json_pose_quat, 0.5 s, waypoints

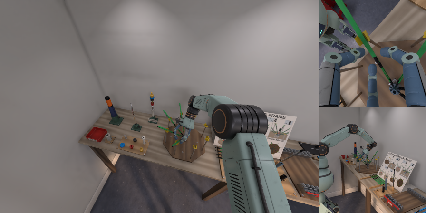R 438 190 135, -61 22 -76, 79 23 -56, 35, tips 0 -25 146, 22 12 147, -22 12 147. Base. Camera 54 230 740, 72 18 -67, 24 -97 0
{"arm": {"position": [0.438, 0.190, 0.135], "rotation": [0.321, -0.607, -0.717, 0.121], "gripper": 0.035, "thumb": [0.000, -0.025, 0.146], "index": [0.022, 0.012, 0.147], "middle": [-0.022, 0.012, 0.147]}, "base": [0.000, 0.000, 0.000]}

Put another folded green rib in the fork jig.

{"arm": {"position": [0.449, 0.079, 0.196], "rotation": [0.256, -0.426, -0.867, 0.030], "gripper": 0.034, "index": [0.021, 0.012, 0.147], "middle": [-0.022, 0.013, 0.147]}}
